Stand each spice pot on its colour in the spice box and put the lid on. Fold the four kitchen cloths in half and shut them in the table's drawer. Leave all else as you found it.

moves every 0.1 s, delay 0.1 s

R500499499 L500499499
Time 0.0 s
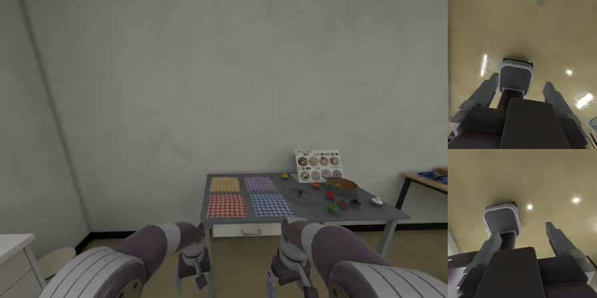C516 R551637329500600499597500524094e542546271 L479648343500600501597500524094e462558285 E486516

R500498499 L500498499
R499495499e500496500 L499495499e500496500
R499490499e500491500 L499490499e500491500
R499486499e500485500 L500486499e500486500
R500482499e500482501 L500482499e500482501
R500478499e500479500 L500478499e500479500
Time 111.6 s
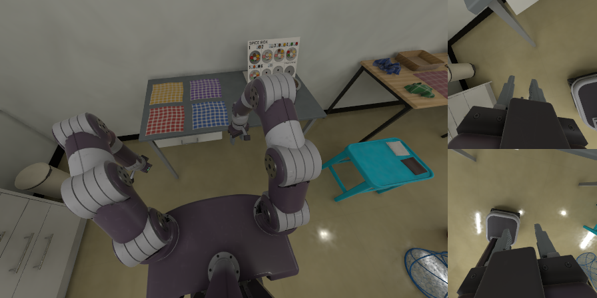C558 R521669368500600500585500552050e532558324 L393696346475589537583539461033e416577310 E490558

L519515523508514509500
L520514523508514509500
L521513523509514509500
L522512524509514508500
L523512524509514508500
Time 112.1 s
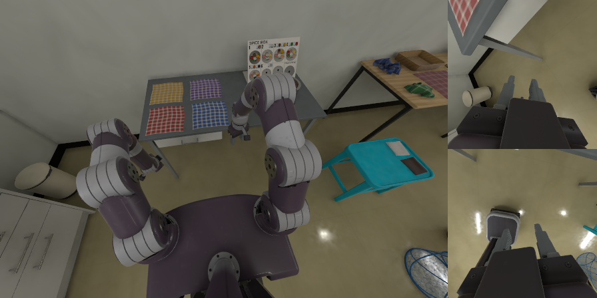C558 R521669368500600500585500552050e532558324 L403703358474579556564557450033e423590317 E490558

L523511523509513509500
L524510523509513509500
L525510523509513509500e515527514
Re500500501 L526509523509513509500e515527512
L528508522509513509500
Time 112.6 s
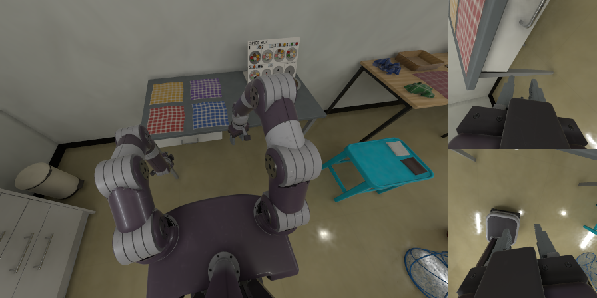C558 R521669368500600500585500552050e532558324 L415709371477565572541574447033e431604323 E490558

L529507521510513509500
L530507520510513508500
L531506520510513508500
L532504518511512509500
L533503516511512509500
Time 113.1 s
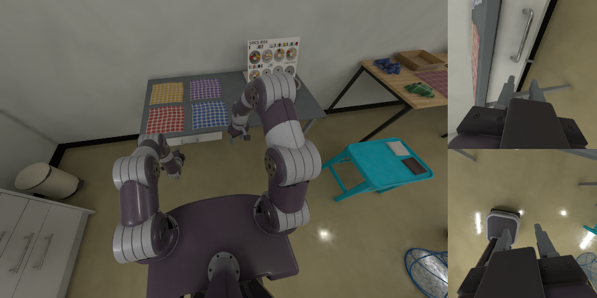C558 R521669368500600500585500552050e532558324 L431713382486548587517587454033e440617325 E490558

L531503513510511507500
L526501510509509506500
L520500506507506505500
L514500504504505503500
L507500501502503501500
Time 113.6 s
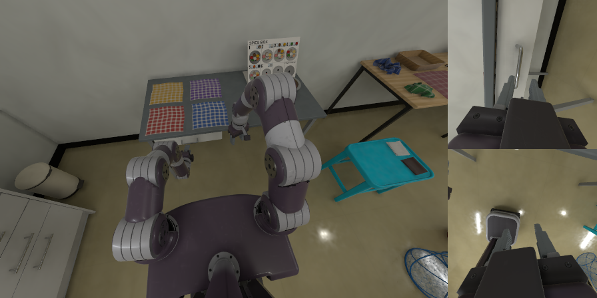C558 R521669368500600500585500552050e531558324 L443714387494535594502594465033e447626324 E490558

L503499500
L501499499
hold
L500499501
L499500510
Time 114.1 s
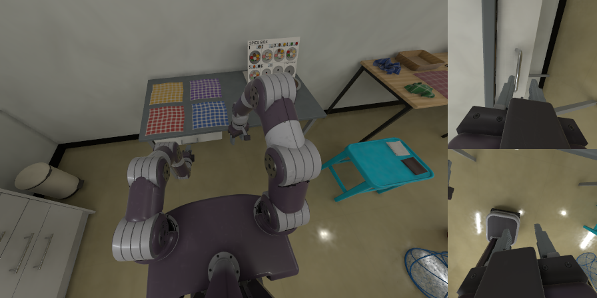C558 R521669368500600500585500552050e531558324 L444714388495534594502594466033e447627324 E490558

L498501519
L498502523
L498501521
L499500512
hold
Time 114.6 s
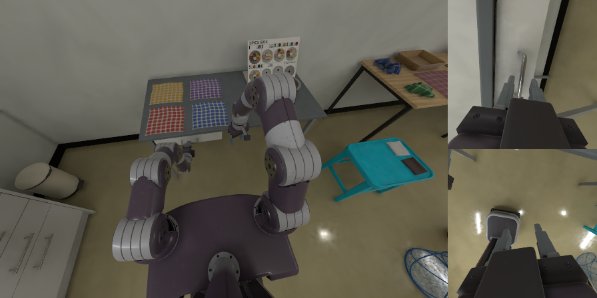C558 R521669368500600500585500552050e531558324 L443715398495534594502594466033e447630325 E490558

L500499499
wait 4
L501499500
hold
hold
L500500500
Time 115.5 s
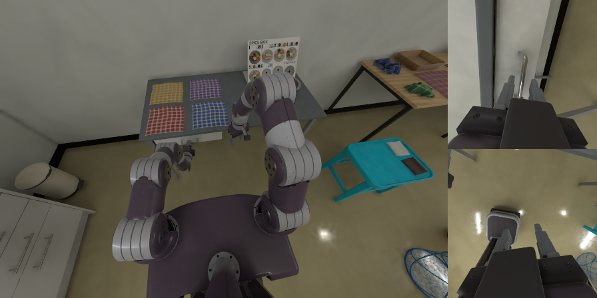C558 R521669368500600500585500552050e531558324 L443715398495534594502594466033e447630325 E490558

L499501505
L499502510
L499501508
hold
L500498499
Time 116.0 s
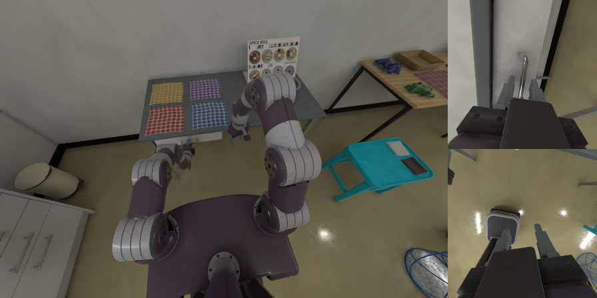C558 R521669368500600500585500552050e531558324 L443716401495534594502594466033e447631325 E490558

L501498499500500500492
hold
L500499499500500500492
hold
L500499499500500500493
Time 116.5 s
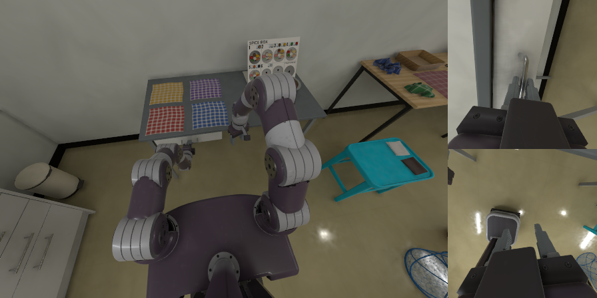C558 R521669368500600500585500552050e531558324 L443716401495535594502594466017e447631325 E490558

hold
L500499499500500501496
hold
L500499499500500501496
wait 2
L501499494
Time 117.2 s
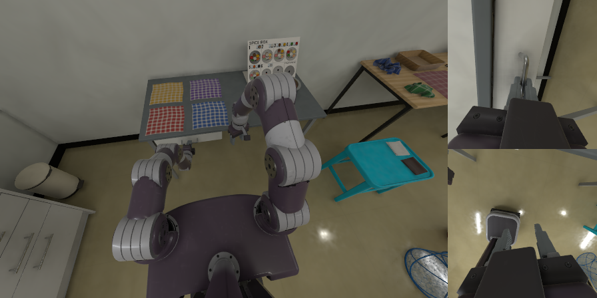C558 R521669368500600500585500552050e531558324 L443716401495534594503594466011e447631325 E490558

L502499488
L503499481
L504499477
L505499474
L505499473
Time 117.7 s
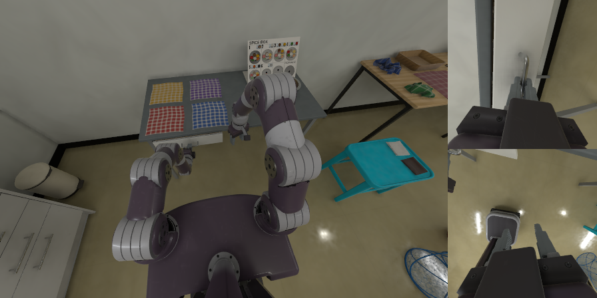C558 R521669367500600500585500552050e532558324 L445716391495534594503594466011e448629324 E490558

L505499473
L505499473
L505499473
L505499473
L505499473
